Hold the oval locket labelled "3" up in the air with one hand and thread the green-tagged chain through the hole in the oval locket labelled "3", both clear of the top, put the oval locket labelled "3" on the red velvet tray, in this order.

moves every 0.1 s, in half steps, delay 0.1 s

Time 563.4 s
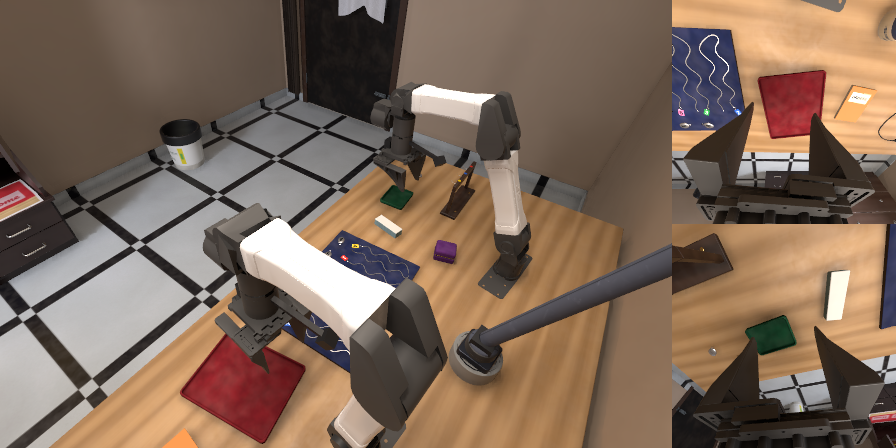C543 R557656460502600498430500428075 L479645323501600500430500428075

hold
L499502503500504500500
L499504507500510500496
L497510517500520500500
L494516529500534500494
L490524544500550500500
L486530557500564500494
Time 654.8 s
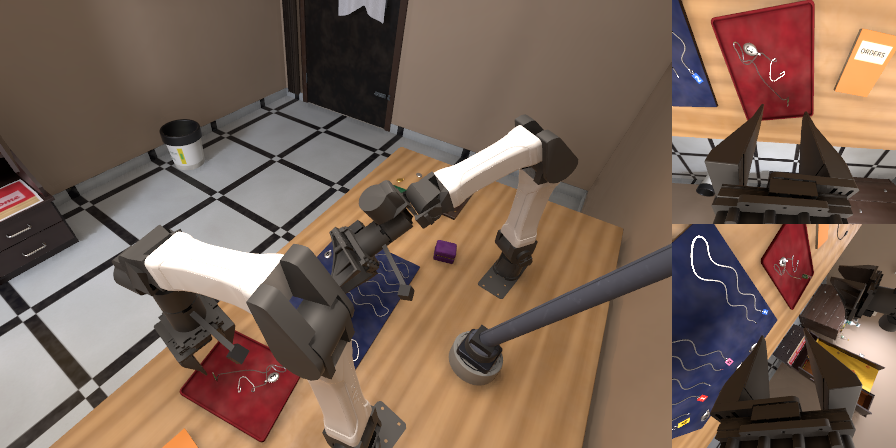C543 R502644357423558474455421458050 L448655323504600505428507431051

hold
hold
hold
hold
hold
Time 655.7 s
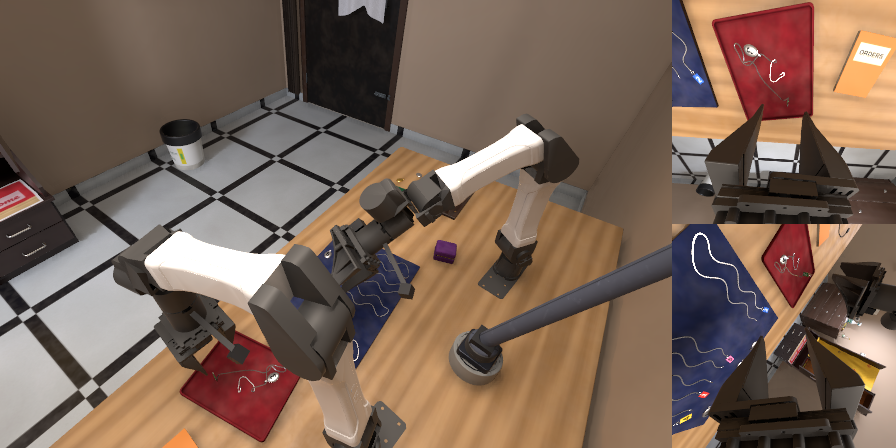C543 R502644357423558475455422458053 L448655323504600505428507431051

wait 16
R499488503
done
